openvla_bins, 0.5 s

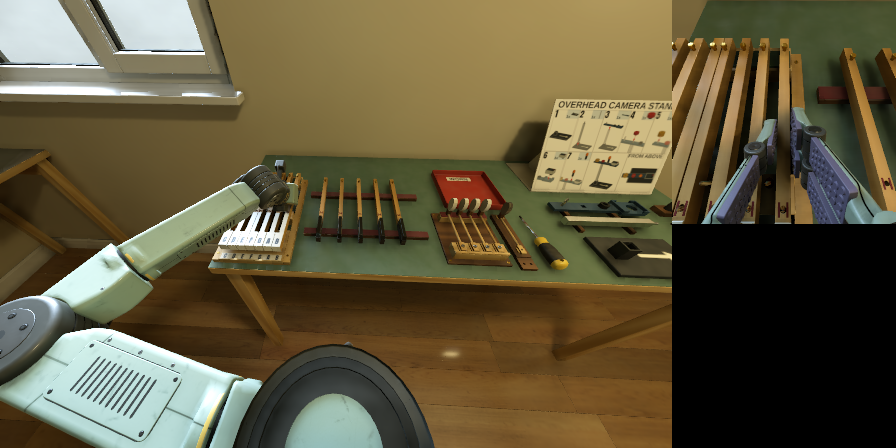R -143 -84 713, 3 -3 100, 100 4 -3, 14. Camera 517, 0 -69 -73

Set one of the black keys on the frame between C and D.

131 113 107 125 128 128 34
